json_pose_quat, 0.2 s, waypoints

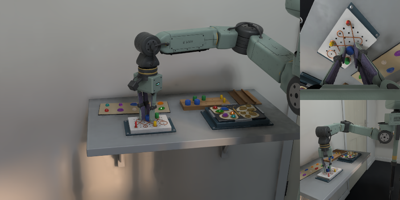R 641 280 40, 0 0 -100, 94 34 0, 20. Camera -326 804 537, 81 -45 -37, -48 -87 -1
{"arm": {"position": [0.641, 0.280, 0.040], "rotation": [0.001, 0.573, 0.819, 0.001], "gripper": 0.020}}

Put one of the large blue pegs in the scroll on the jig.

{"arm": {"position": [0.642, 0.280, 0.040], "gripper": 0.035}}
